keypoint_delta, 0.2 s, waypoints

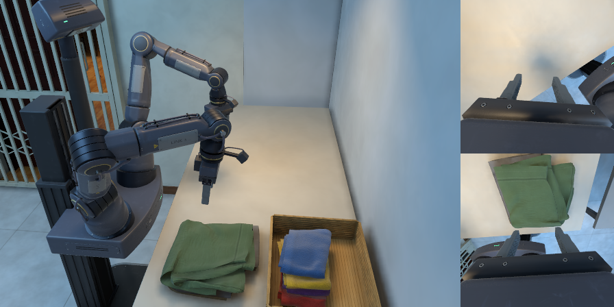R -76 683 906, -14 99 2, -11 0 -99, 69. L -55 741 1401, 0 100 0, -78 0 -63, 60. Base. Camera 973, -1 52 85, 100 1 0

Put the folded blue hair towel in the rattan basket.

done
